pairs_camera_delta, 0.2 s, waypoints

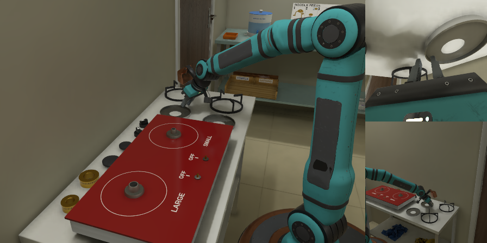R 16 -83 1342, -40 56 73, -69 34 -63, 24. Camera 593, 0 -88 -47

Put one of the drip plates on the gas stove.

position x=-1 y=+8 z=+4 rotation rx=+0.0 ry=+0.0 rz=+0.1
